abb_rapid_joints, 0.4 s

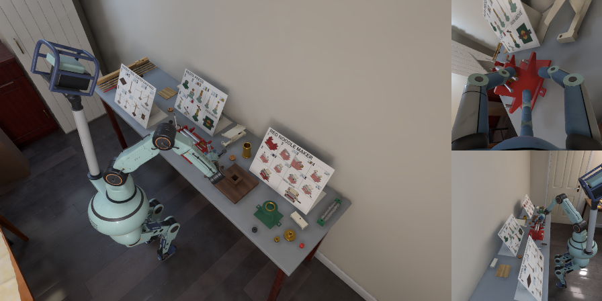R joints 46 37 100 74 90 28, 454 -167 100, 50 82 -28, -7 -29 -96, 46, tips 0 -31 147, 27 15 146, -27 16 147. Torso joints 196. Base. Camera -225 -1060 1396, 44 48 -76, 73 -69 -2
MoveAbsJ [45.7,37.2,99.8,73.7,90.2,27.8], vmax, fine, tool0;
g_MoveTo 46.3;
Set_thumb [0.0,-31.2,146.9];
Set_index [26.9,15.2,146.4];
Set_middle [-27.4,15.5,146.6];
Set_torso [195.7];
Set_base [0.0,0.0,0.0];

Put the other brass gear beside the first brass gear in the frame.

MoveAbsJ [53.2,33.8,102.0,71.4,84.4,18.4], vmax, fine, tool0;
g_MoveTo 45.7;
Set_thumb [0.0,-30.3,146.9];
Set_index [26.1,15.2,146.2];
Set_middle [-27.1,15.4,146.5];
Set_base [0.1,0.2,0.0];
